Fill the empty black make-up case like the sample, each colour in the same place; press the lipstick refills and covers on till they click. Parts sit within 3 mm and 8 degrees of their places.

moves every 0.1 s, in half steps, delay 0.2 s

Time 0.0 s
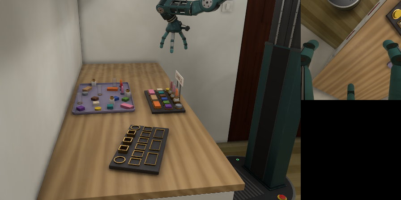C521 R532572647500600500406500465148t500416653i573542653m427542653e572507608

hold
R491496496500494502500
R477488492497482507500
R462478485494468511500
R454470475491456513500
R447462468490448512500
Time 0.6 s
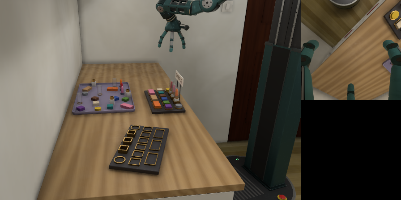C521 R529571646497600498410496457148t500416653i573542653m427542653e572507607

R448458464491442513500
R452452462494440511500
R460450462496438509500
R467448461499438508500
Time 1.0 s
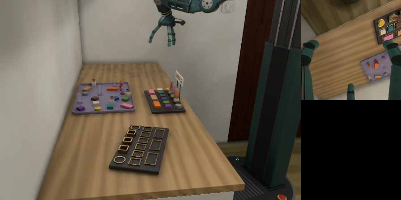C521 R518562639490599489435485426148t500416653i573542653m427542653e571508604

R475448463501438504500
R478446465504438503500
R482446466506438503500
R488446469510438502500
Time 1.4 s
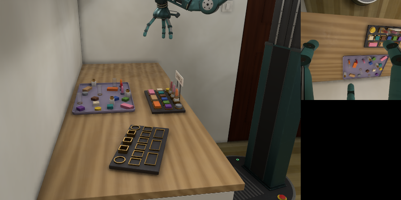C521 R510550630493599485481484403148t500416653i573542653m427542653e570509598

R491446472512438500500
R494448477515442499500
R496452479516448499500
R499462485515458499500
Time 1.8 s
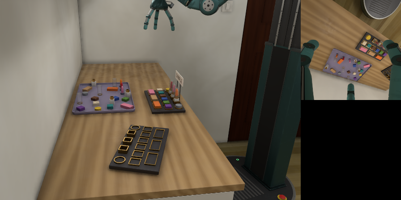C521 R508539625498599490520491403148t500416653i573542653m427542653e569510595

R500472490511470498500
R499482496506482499500
hold
hold
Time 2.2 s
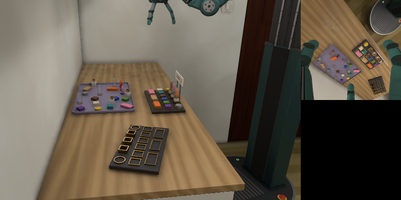C521 R508532622500600500547499411148t500416653i573542653m427542653e569511592

R500502500
R500510500t500506500i495497500m505497500
R502518500t500512500i490494500m510494500
R502514500t500511500i490494500m510494500
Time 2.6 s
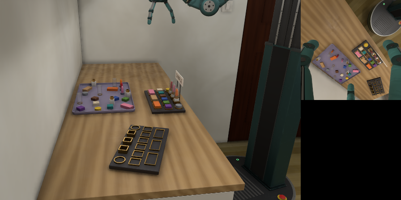C521 R508532622500600500548500412148t500418653i571541653m429541653e569511592

Rt500508500i491495500m509495500
Rt500506500i491495500m509495500
Rt500505500i491495500m509495500
Rt500506500i491495500m509495500
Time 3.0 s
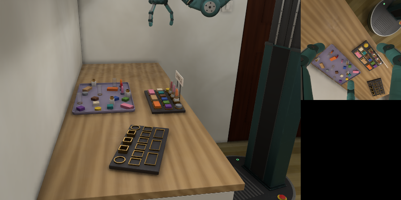C521 R508534622500600500548500412119t500431653i558534653m442534653e570512591

R500502498t500507500i491495500m509495500
R500508498t500508500i490494500m510494500e500510500
R500520500t500508500i490494500m510494500e500522500
R500532500t500508500i490494500m510494500e500532500
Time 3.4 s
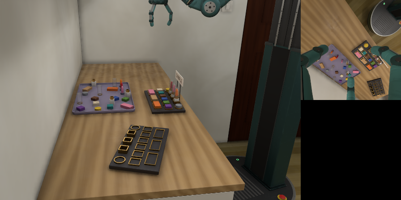C521 R508535622500600500548500412096t500439653i547527653m453527653e570513591

R500542500t500508500i490494500m510494500e500540500
R500550500t500508500i489494500m511494500e502546498
R500552500t500510500i489494500m511494500e502546498
R500546500t500512500i495497500m505497500e502544498
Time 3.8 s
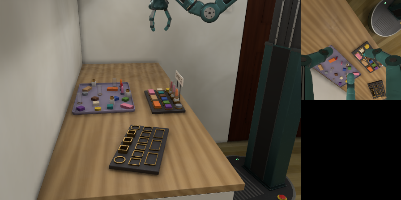C521 R508542622500600500548500412074t500449653i536521653m464521653e570518591

R500542500t500512500i496497500m504497500e500542500
R500540500t500512500e500542500
R500542500t500509497i486492495m514492495e500542500
R500540500t500519492i474485487m526485487e500542500
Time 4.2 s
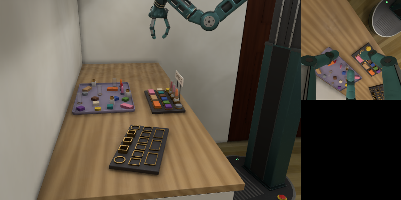C521 R508553622500600500548500412050t500465653i528516653m472516653e571530591

R500540500t500501500i502501500m498501500e500542500
R500540500e500542500
R500542500e500542500
R500542500e500542500
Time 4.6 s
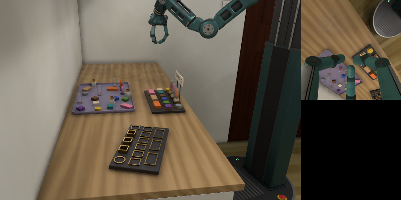C521 R508561622500600500548500412026t500474650i516509649m484509649e571537591

R500542500e500542500
R500542500i501501501m499501501e500542500
R500540500e500542500
R500540500e500542500
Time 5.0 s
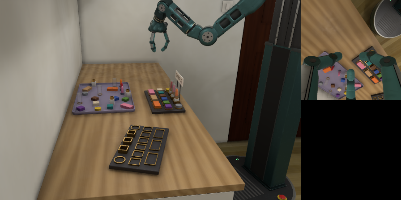C521 R508570622500600500548500412044t500469652i526515652m474515652e571546591

R500542500e500542500
R500538500e498540500
R500528498e496538501
R500516500e496524501
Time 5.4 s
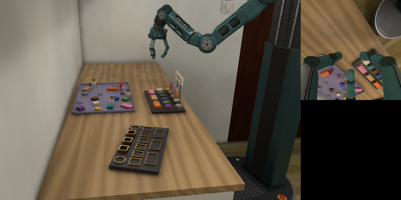C521 R508579622500600500548500412045t500469652i527515653m473515653e571555591

hold
hold
hold
hold
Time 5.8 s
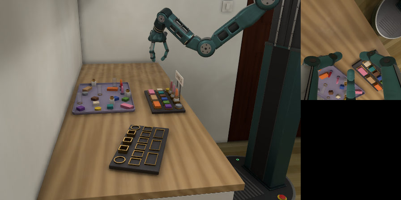C521 R508582622500600500548500412045t500469652i527515653m473515653e570560592

hold
B500500502
B500500509
B500500523
R501500496 B499500538
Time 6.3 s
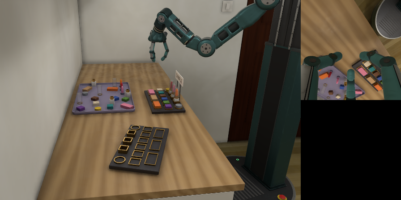C521 R508582622500600500548500412045t500469652i527515653m473515653e570560591

B499500552
R499500496 B499500561
B499500569
B499500573
